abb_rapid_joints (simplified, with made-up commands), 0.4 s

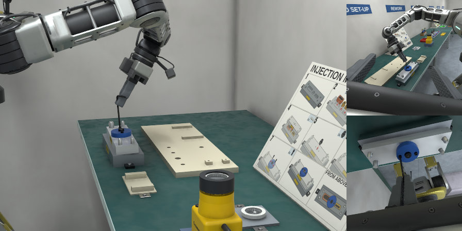R joints 108 13 -118 82 -39 82 66, 382 -26 142, -50 10 -86, -22 -97 1, 3. L joints -13 38 60 128 -41 90 -58, 253 288 319, 34 -94 -7, -89 -29 -35, 110. Torso joints 377. Base. Camera -229 -1406 471, 48 85 -24, 87 -49 0
T_ROB_R: MoveAbsJ [107.9,13.5,-118.1,81.5,-39.0,82.0,65.8], v10, fine, tool0;
T_ROB_R: g_MoveTo 3.5;
T_ROB_L: MoveAbsJ [-13.0,38.5,60.1,127.8,-41.4,90.3,-57.9], v10, fine, tool0;
T_ROB_L: g_MoveTo 110.0;
Set_torso [376.7];
Set_base [0.0,0.0,0.0];

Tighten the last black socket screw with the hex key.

T_ROB_R: MoveAbsJ [107.9,13.3,-117.9,81.7,-39.8,81.3,65.6], v10, fine, tool0;
T_ROB_R: g_MoveTo 0.0;
T_ROB_L: MoveAbsJ [-12.9,38.5,60.1,127.6,-41.4,90.3,-57.9], v10, fine, tool0;
Set_base [0.0,0.1,0.0];
